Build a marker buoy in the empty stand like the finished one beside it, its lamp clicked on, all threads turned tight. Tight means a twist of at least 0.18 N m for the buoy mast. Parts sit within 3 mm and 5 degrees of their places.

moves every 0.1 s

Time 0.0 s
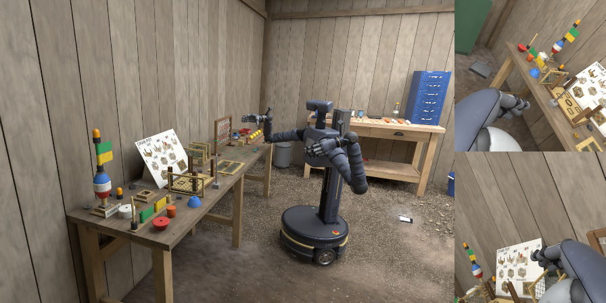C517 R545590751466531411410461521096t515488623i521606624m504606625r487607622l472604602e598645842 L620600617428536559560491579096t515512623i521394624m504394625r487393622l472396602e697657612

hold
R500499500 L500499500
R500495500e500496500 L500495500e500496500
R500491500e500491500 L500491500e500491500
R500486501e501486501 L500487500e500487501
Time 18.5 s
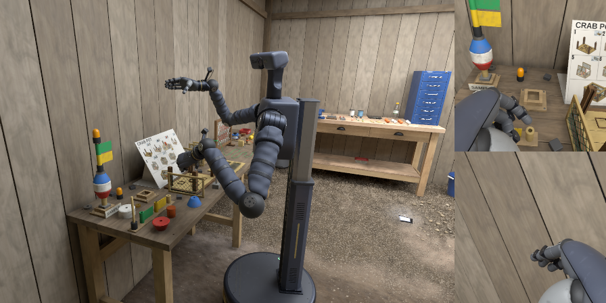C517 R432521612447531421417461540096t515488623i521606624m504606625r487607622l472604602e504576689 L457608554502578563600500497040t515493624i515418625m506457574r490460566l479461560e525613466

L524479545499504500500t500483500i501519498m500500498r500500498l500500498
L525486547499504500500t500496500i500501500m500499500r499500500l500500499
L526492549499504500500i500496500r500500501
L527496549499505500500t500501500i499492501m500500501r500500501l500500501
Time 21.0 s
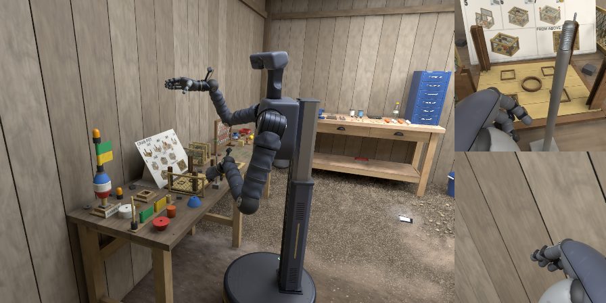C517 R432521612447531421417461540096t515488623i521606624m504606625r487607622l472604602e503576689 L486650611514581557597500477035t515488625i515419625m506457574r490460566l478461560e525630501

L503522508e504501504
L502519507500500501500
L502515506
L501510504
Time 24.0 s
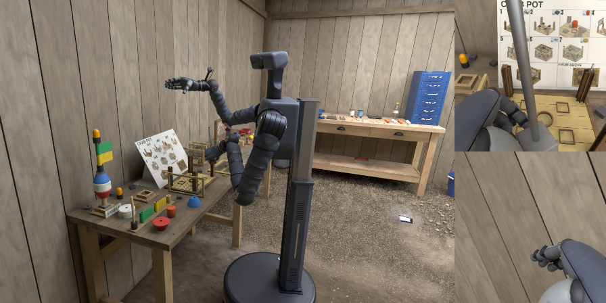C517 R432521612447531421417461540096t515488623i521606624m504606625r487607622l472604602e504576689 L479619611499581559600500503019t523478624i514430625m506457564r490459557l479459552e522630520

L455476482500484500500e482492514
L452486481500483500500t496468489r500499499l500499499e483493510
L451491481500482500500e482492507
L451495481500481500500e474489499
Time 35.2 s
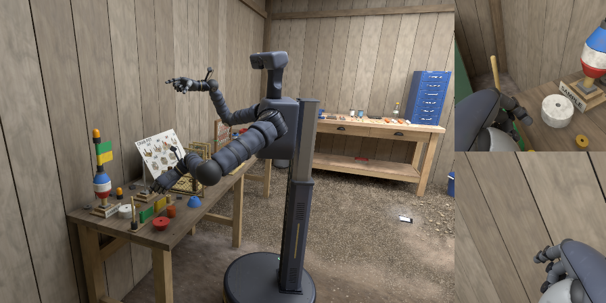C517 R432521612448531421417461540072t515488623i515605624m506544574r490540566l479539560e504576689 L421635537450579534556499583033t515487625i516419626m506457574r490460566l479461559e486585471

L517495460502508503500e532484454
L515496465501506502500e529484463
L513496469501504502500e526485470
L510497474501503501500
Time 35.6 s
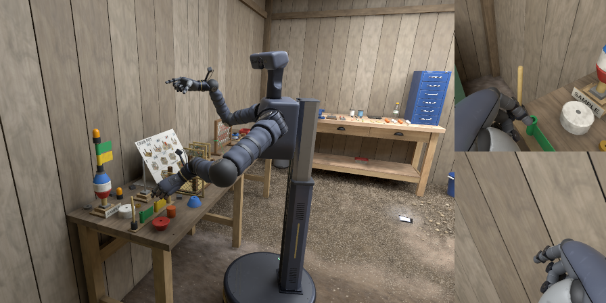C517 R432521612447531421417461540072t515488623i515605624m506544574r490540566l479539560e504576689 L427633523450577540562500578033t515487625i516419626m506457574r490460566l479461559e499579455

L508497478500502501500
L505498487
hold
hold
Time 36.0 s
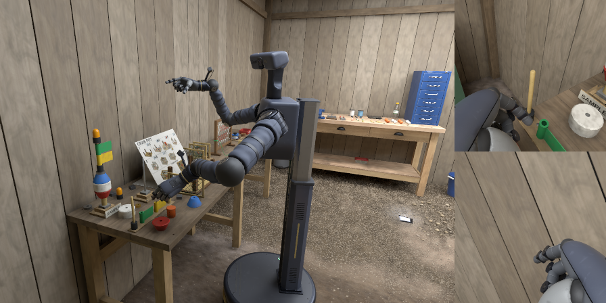C517 R432521612447531421417461540072t515488623i515605624m506544574r490540566l479539560e504576689 L429632519450577541563500577033t515487625i516419626m506457574r490460566l479461559e504576450

hold
hold
hold
L500500499
hold
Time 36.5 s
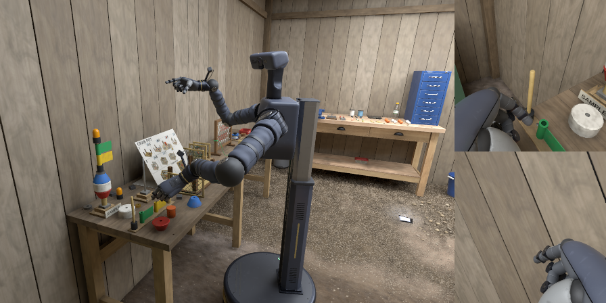C517 R432521612447531421417461540072t515488623i515605624m506544574r490540566l479539560e504576689 L429632519450577540563500577033t515487625i516419626m506457574r490460566l479461559e504576450

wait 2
L500500500
R500501499
R498504497499500498500
R493511492498500495500
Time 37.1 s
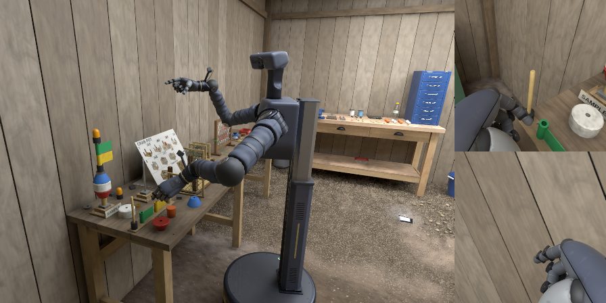C517 R432522611448531420416463540072t515488623i515605624m506544574r490540566l479539560e503576688 L429632519450577540563500577033t515487625i516419626m506457574r490460566l479461559e504576450

R488521487497499491500e493501493
R484531480496499487500e491502491
R482539474496500484500e488503487
R482548467496501481500e485504483
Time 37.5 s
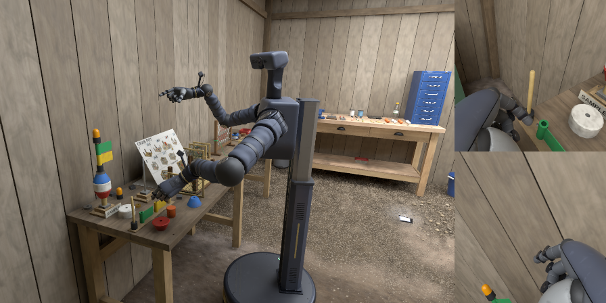C517 R425537601455537418410483541072t515488623i515605624m506544574r490540566l479539560e499577684 L429632519450577540563500577033t515487625i516419626m506457574r490460566l479461559e504576450

R483558462496502479500e483504480
R485566458497504477500e482505478
R489572456499505476500e480504473
R496576455501506476500e480504469
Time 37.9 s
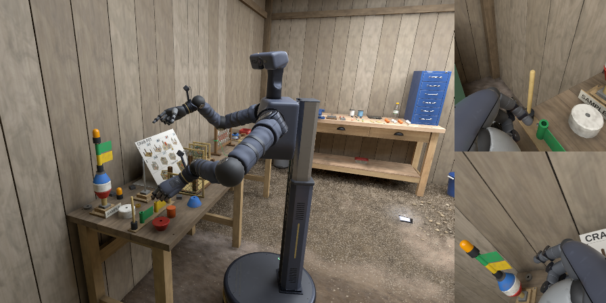C517 R420566583465548419413515546072t515488623i515605624m506544574r490540566l479539560e492580674 L429632519450577540563500577033t515487625i516419626m506457574r490460566l479461559e504576450

R502580456504508477500e481504468
R507581460506510480500e482502467
R512580465509512483500e483501466
R515576472511512486500e484500465
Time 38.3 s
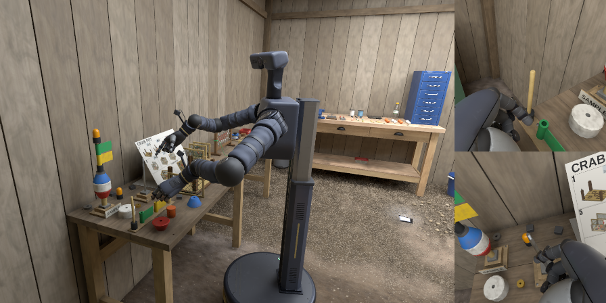C517 R424602567469565430428532561072t515488623i515605624m506544574r490540566l479539560e484581660 L429632519450577540563500577033t515487625i516419626m506457574r490460566l479461559e504576450

R517570479512513490500e486500466
R518564486513513495500e489500467
R516555492513512499500e491499468
R514546497512511501500e492498471
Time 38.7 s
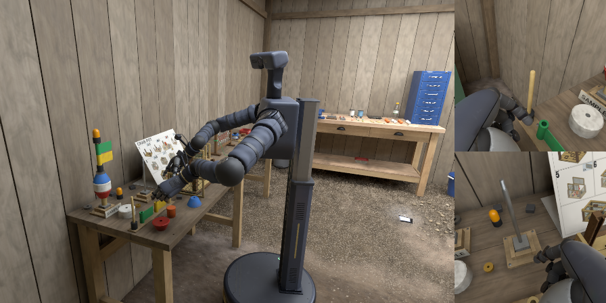C517 R431628562462577449442523578072t515488623i515605624m506544574r490540566l479539560e480581646 L429632519450577540563500577033t515487625i516419626m506457574r490460566l479461559e504576450

R512537501511509504500e494499473
R509529504510508506500e495497476
R506522505509507507500e496496479
R503516504507505506500e497497482
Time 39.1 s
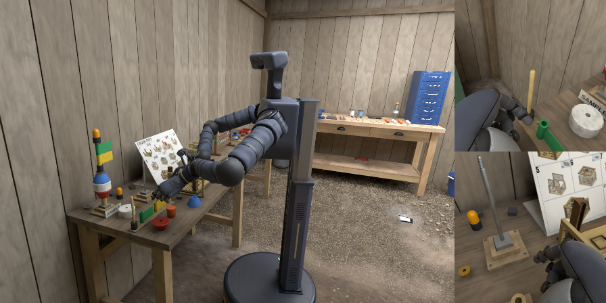C517 R434640565450579465450506587072t515488623i515605624m506544574r490540566l479539560e478580635 L429632519450577540563500577033t515487625i516419626m506457574r490460566l479461559e504576450

R502511503505503505500e499499487
R502507503503502504500e499499491
R501503502502501503500e500501496
hold
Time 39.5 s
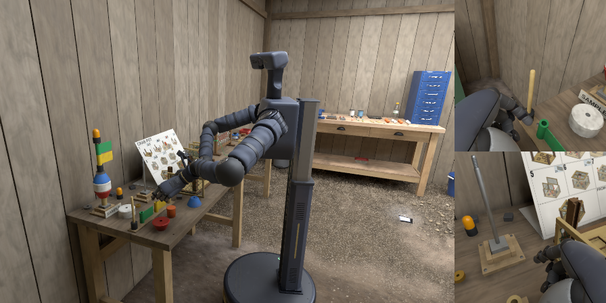C517 R434643566444577470452500588072t515488623i515605624m506544574r490540566l479539560e477580631 L429632519450577540563500577033t515487625i516419626m506457574r490460566l479461559e504576450

R500500500
hold
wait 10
Rt500503501i500492502e498495498
Rt500511502i500483502
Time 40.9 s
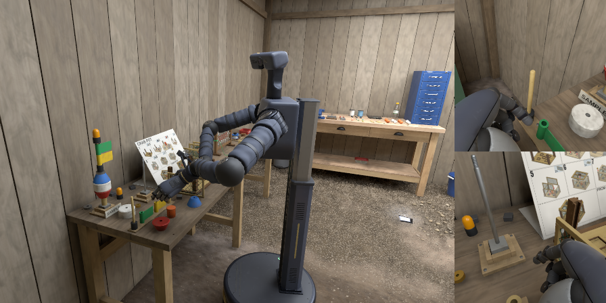C517 R434643566445578470452500588068t515489623i515601625m506544574r490540566l479539560e477580631 L429632519450577540563500577033t515487625i516419626m506457574r490460566l479461559e504576450

Rt500511501i500484501e497492497
R500501500t500512500i500488500
R498508499t500510500i500490500
R495516497t500511500i500488500
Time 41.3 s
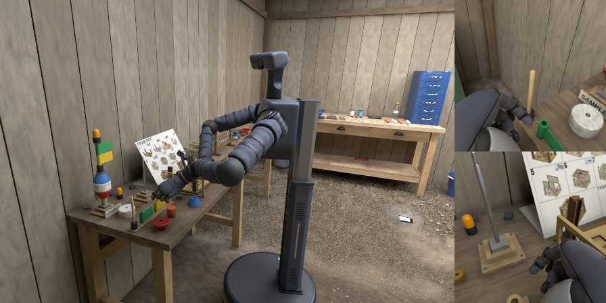C517 R433645565444578470452500588044t515504625i515584626m506544574r490540566l479539560e477578630 L429632519450577540563500577033t515487625i516419626m506457574r490460566l479461559e504576450

R493521496t500513500i500488500
R493522496500501499500t500511500i500495500e508521493
R493519497t500510500i500497500e511525497
R495516498500500500500t500503500i500493499e511523499
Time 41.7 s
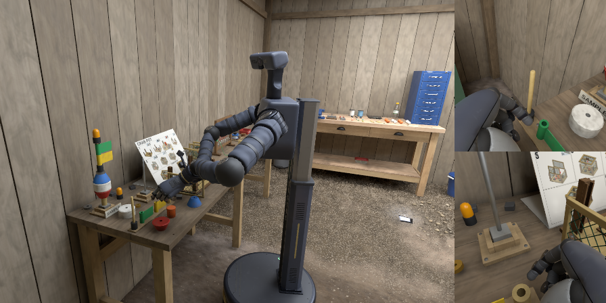C517 R430654564445578471453500588027t515517625i515575626m506544574r490540566l479539560e480586627 L429632518450577540563500577033t515487625i516419626m506457574r490460566l479461559e504576450

R497511498t501518496i502477494m500500497r500500498l500501498e508515499
R498507499t500500499i500498500m499500500r500499500l500501500e505511499
R499503499t499500500i500506501m500500501
R500501500i499514503m500500502r500500501l500500501
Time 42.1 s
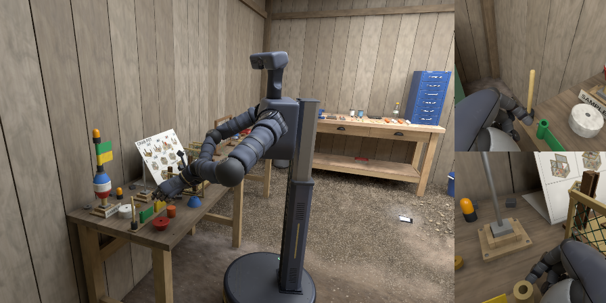C517 R429656563445578470453500588021t515521624i516571625m506543574r490540566l479540559e482591627 L429632519450577540563500577033t515487625i516419626m506457574r490460566l479461559e504576450

Rt500498501i499506501
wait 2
R500500500
R500500499t500506500i500494500
R500500498
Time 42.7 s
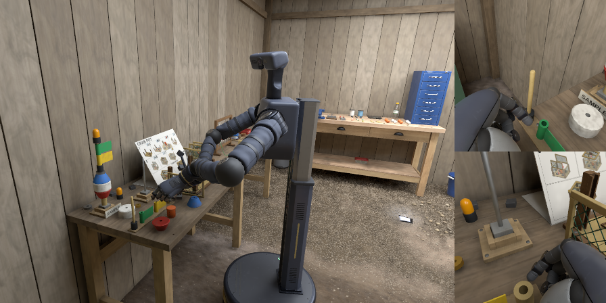C517 R429656563445578470453500588023t515521624i515573626m506543574r490540566l478540560e482591627 L429632519450577540563500577033t515487625i516419626m506457574r490460566l479461559e504576450

Rt500506500i500493500
Rt500505500i500493500
Rt500504500i500493500
Rt500504500i501493500
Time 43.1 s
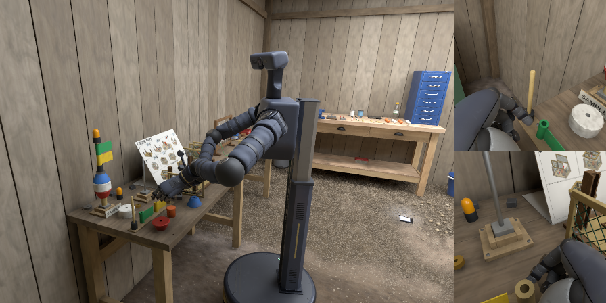C517 R429656563445578470453500588011t515528624i515565626m506543574r490540566l478540560e482591626 L429632519450577540563500577033t515487625i516419626m506457574r490460566l479461559e504576450

Rt500504500i501493500
Rt500507498i501491497m500500499r500500499
Rt501514496i502485495m500500497r500500497l500500498
Rt502520493i503480491l501500497
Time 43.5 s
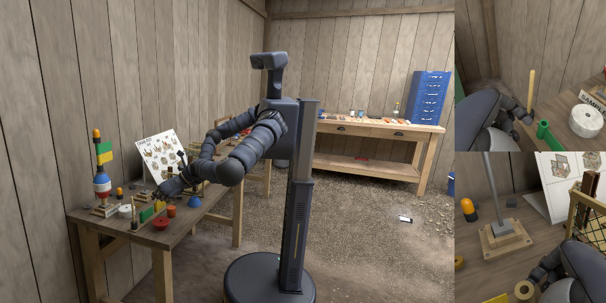C517 R429656563445578470453500588009t515529624i515562626m506544573r490540565l478540559e482591626 L429632519450577540563500577033t515487625i516419626m506457574r490460566l479461559e504576450

R500496499t502520493m500500497r500500497
R500490499t502521493i504480492m500500497r500500497l501501497
R500481500m500500497r500500497
R499474502m500500497r500500497l500500498e491481505
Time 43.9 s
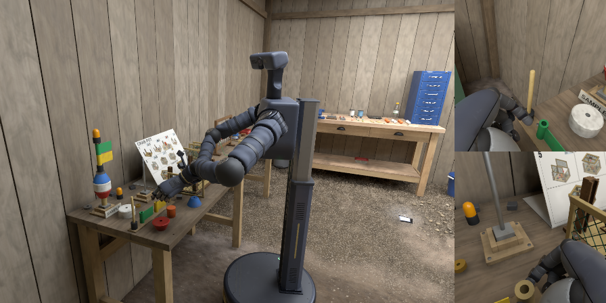C517 R429652563445578470453500588008t516530624i517561625m506544570r490540561l479540555e481589627 L429632519450577540563500577033t515487625i516419626m506457574r490460566l479461559e504576450

R496467504500501500500m500500497r500500497l500500498e485465503
R491462509500502500500e484459505
R487457513500504500500m500500497r500501497l500501498e488464510
R484453516500505500500e492470514
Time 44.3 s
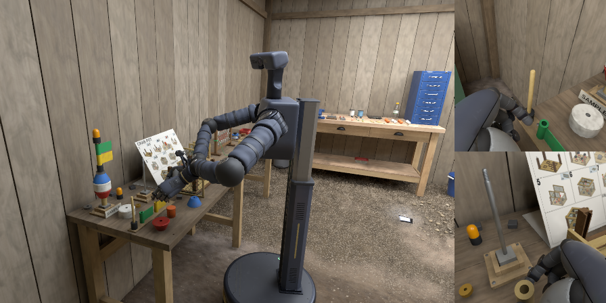C517 R425636566444578472456500590008t516530624i518561625m506544566r490540558l479541553e475574630 L429632518450577540563500577033t515487625i516419626m506457574r490460566l479461559e504576450

R482450518500505500500m500500497l500501498e494472514
R481450519500506500500e496474515
R481452518500506500500m500501498r499501499
R480455517500505500500
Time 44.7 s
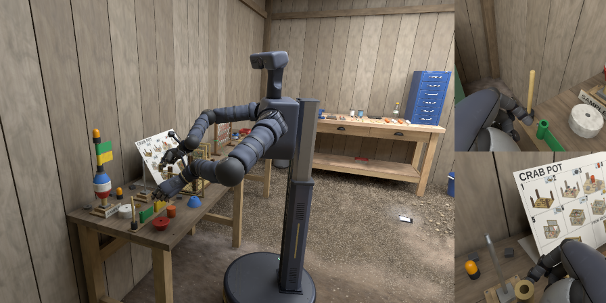C517 R418615574442578477463500593008t516530624i518561625m506544564r490541557l478541551e473563636 L429632519450577540563500577033t515487625i516419626m506457574r490460566l479461559e504576450

R481460515500504500500
R482465514500504500500t503520494r500502499
R483472512
R483478509500502500500
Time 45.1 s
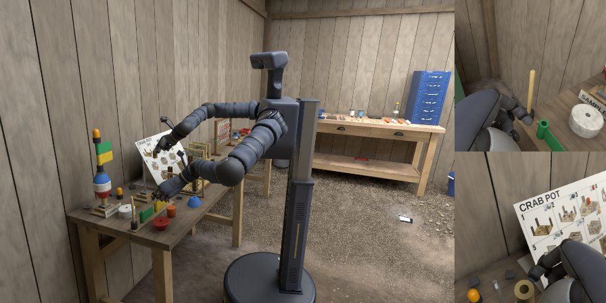C517 R409600580441578480468501595008t516530624i518561625m506545563r490543556l478542551e473554639 L429632519450577540563500577033t515487625i516419626m506457574r490460566l479461559e504576450

R484489506
R487499501
R491505499
hold
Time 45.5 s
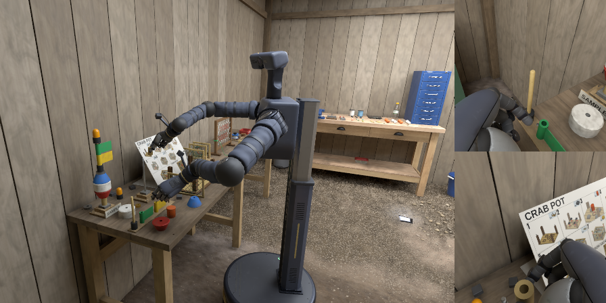C517 R404598581441578480469501595008t517530624i518561625m506545563r490543556l478542551e473553638 L429632519450577540563500577033t515487625i516419626m506457574r490460566l479461559e504576450

hold
hold
hold
R495502498
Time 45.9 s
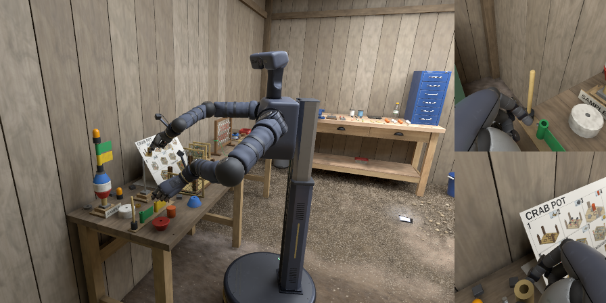C517 R404599581441578480469500595008t517530624i518561625m506545563r490543556l478542551e473553638 L429632519450577540563500577033t515487625i516419626m506457574r490460566l479461559e504576450

R489504497500501499500
R485504496500502497500t503521493i501480493
R484504496499503496500
R487503496499502497500
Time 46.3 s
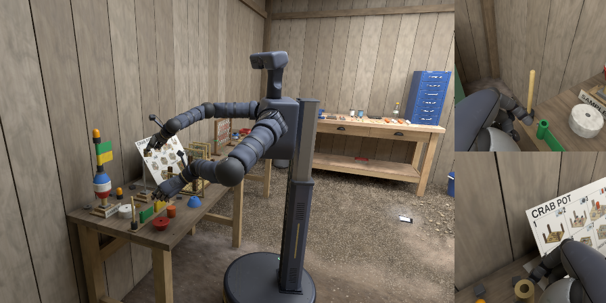C517 R398600579443580481472502596008t518530624i515562626m506545563r490543556l478542551e472554632 L429632519450577540563500577033t515487625i516419626m506457574r490460566l479461559e504576450

R491502497
R494502499
R496502499500501500500t500520493
R498503500
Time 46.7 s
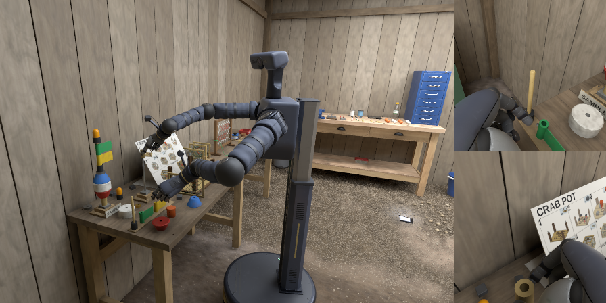C517 R395601578444581482473503596008t519530624i515562626m506545563r490543556l478542551e472555629 L429632519450577540563500577033t515487625i516419626m506457574r490460566l479461559e504576450

R500504500
R500504500
R500505500t498520493
R500507500
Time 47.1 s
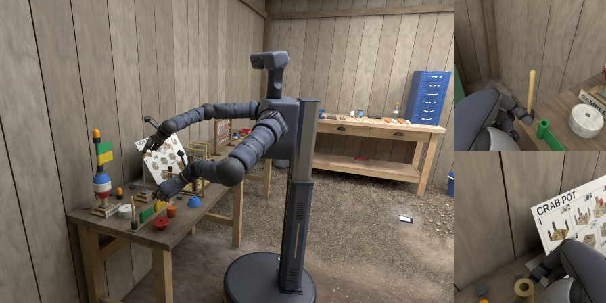C517 R395602578443580482473502596008t519530624i515562626m506545563r490543556l478542551e472555628 L429632519450577540563500577033t515487625i516419626m506457574r490460566l479461559e504576450

R500508500
hold
hold
Rt497519493i504479492
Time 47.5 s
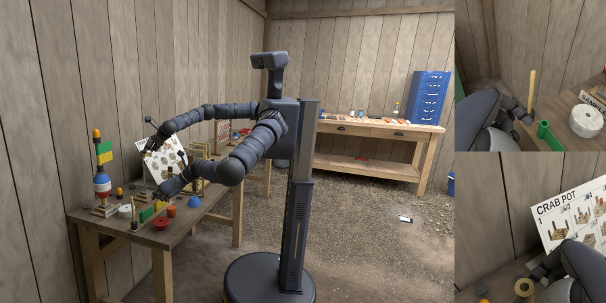C517 R395603578443580482473502596008t519530624i515562626m506545563r490543556l478542551e472555628 L429632518450577540563500577033t515487625i516419626m506457574r490460566l479461559e504576450

hold
hold
R500503501t496520494
R500498501
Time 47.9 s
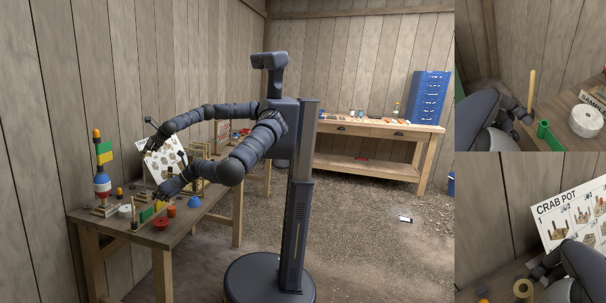C517 R395603578443580482473502596008t519529624i517561625m506545563r490543556l478542551e472555628 L429632519450577540563500577033t515487625i516419626m506457574r490460566l479461559e504576450

R499495501
R499491500
Rt503521493
R501497500
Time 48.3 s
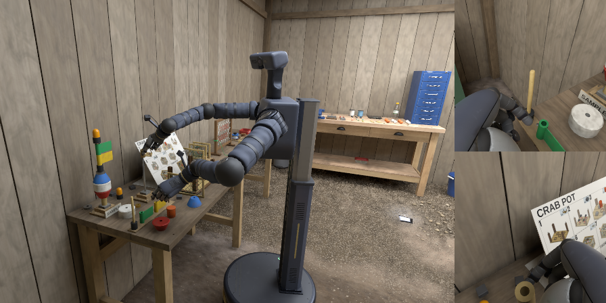C517 R395600578444581482473503596008t513529624i517561625m506545563r490543556l478542551e472554628 L429632519450577540563500577033t515487625i516419626m506457574r490460566l479461559e504576450

hold
hold
hold
Rt505521493i502481493
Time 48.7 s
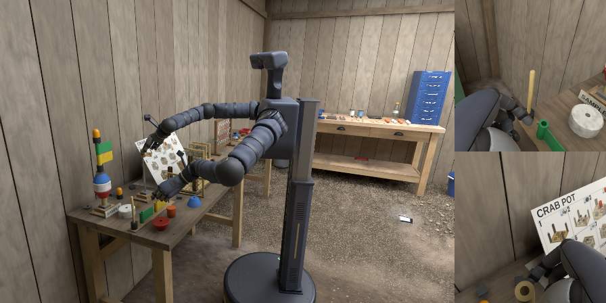C517 R395600578444581482473503596008t514529624i517561625m506545563r490543556l478542551e472554628 L429632519450577540563500577033t515487625i516419626m506457574r490460566l479461559e504576450

R500500500498502499500
R500502500496505499500
R499503500494507499500
R499502500494508499500
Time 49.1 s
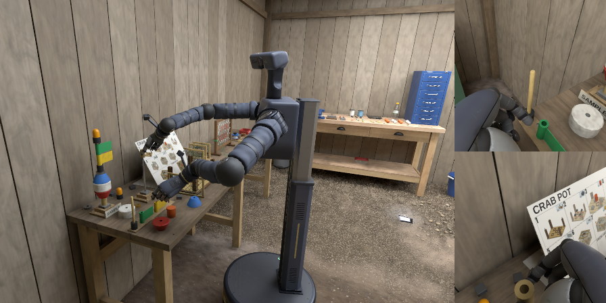C517 R394601578444580481479508597008t516530624i517561626m506545563r490543556l478542551e472555627 L429632519450577540563500577033t515487625i516419626m506457574r490460566l479461559e504576450

R500502500496506499500
R500504500
R500505501
R500504501
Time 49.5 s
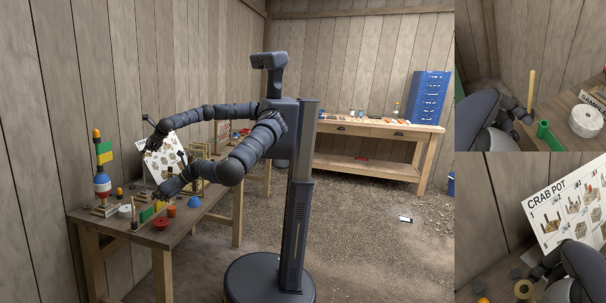C517 R394603578443580482485512598008t516530624i517561626m506545563r490543556l478542551e472556626 L429632519450577540563500577033t515487625i516419626m506457574r490460566l479461559e504576450

R500504500
R500504500
R500503500
hold
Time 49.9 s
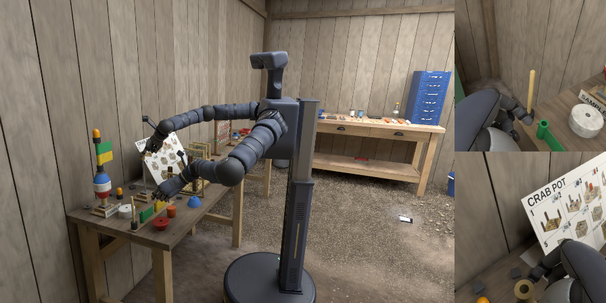C517 R394604578443580482484511598008t516530624i517561626m506545563r490543556l478542551e472557626 L429632519450577540563500577033t515487625i516419626m506457574r490460566l479461559e504576450

hold
hold
R501504500504495501500
R502508500507490502500
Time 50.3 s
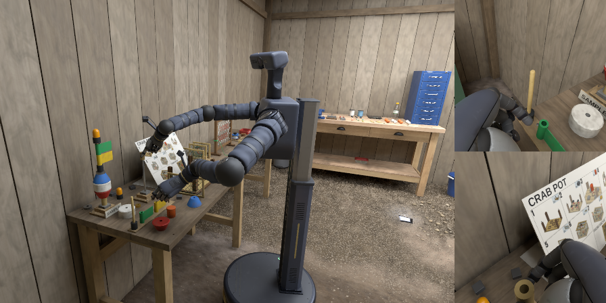C517 R394605578443580482482509598008t516530624i517561626m506545563r490543556l478542551e472557626 L429632519450577540563500577033t515487625i516419626m506457574r490460566l479461559e504576450

R501508500505492501500
R500506501
R500506500
R500507500
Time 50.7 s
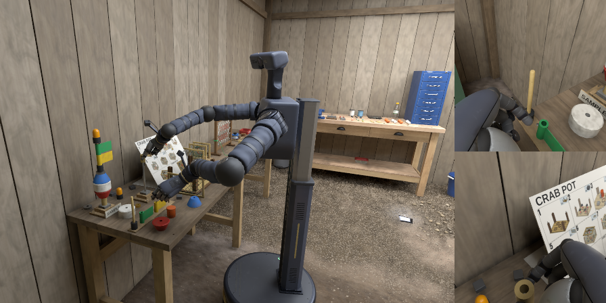C517 R395608578444581481475505597008t516530624i517561626m506545563r490543556l478542551e472558628 L429632519450577540563500577033t515487625i516419626m506457574r490460566l479461559e504576450

hold
hold
hold
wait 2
R501499500
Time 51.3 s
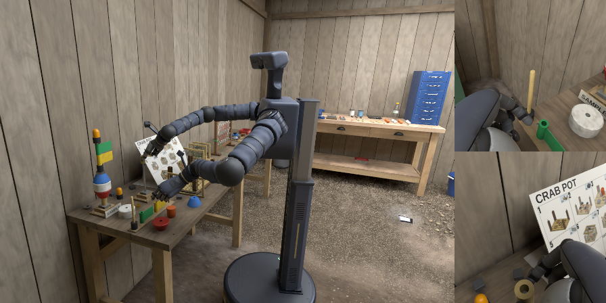C517 R394609578444581481475505597008t516530624i517561626m506545563r490543556l478542551e472559628 L429632519450577540563500577033t515487625i516419626m506457574r490460566l479461559e504576450

hold
hold
hold
R500508501
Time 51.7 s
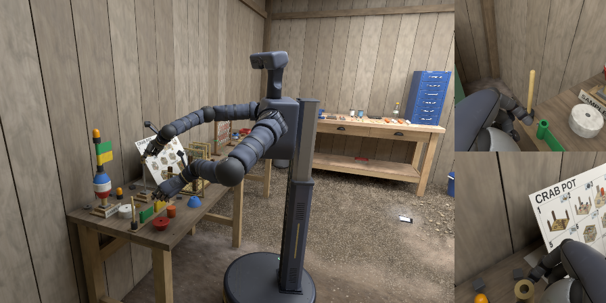C517 R395609578444581481475505597008t516530624i517561626m506545563r490543556l478542551e472558628 L429632519450577540563500577033t515487625i516419626m506457574r490460566l479461559e504576450

R500517500
R500526500
R500531500
R500538500501500500500e505525493
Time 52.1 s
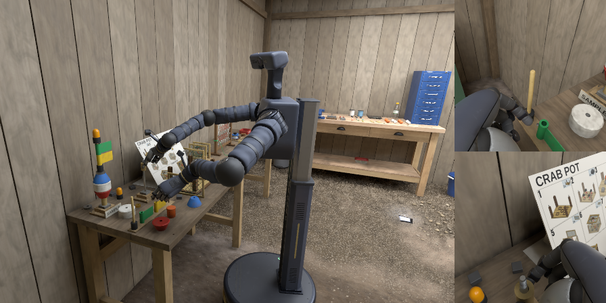C517 R394621578444581481475505597008t516530624i517561626m506545563r490543556l478542551e473564626 L429632519450577540563500577033t515487625i516419626m506457574r490460566l479461559e504576450

R501542500e507533492
R501542500e508531492
R500539500500499500500e507524491
R500534500t504521493
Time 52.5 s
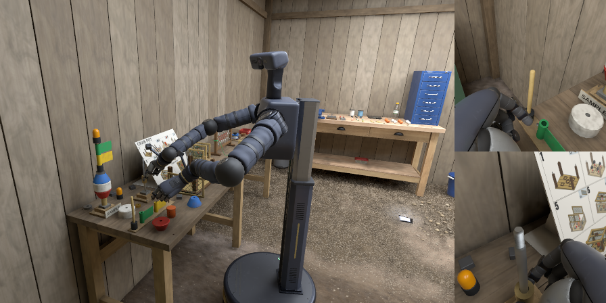C517 R395638578444581482474504596008t516530624i517561626m506545563r490543556l478542551e476576622 L429632519450577540563500577033t515487625i516419626m506457574r490460566l479461559e504576450

R501529500
R501523500
R501518500
R501513500
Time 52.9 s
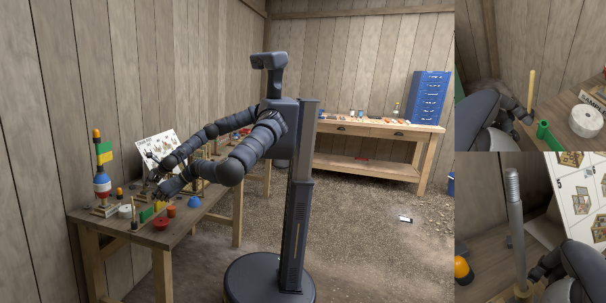C517 R395648578444581482474504596008t519530624i517561626m506545563r490543556l478542551e479582618 L429632519450577540563500577033t515487625i516419626m506457574r490460566l479461559e504576450

R500508500t500521493
hold
hold
hold
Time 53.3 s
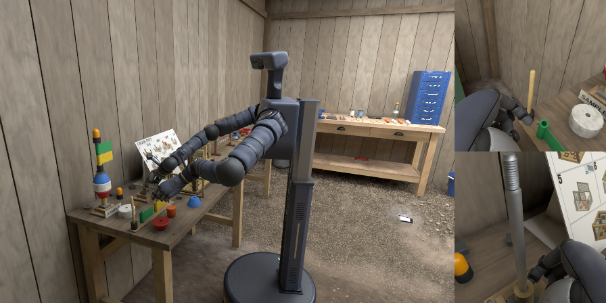C517 R395649578444581482474504596008t518530624i517561626m506545563r490543556l478542551e479582617 L429632519450577540563500577033t515487625i516419626m506457574r490460566l479461559e504576450

hold
hold
R500501501
hold
R500502501
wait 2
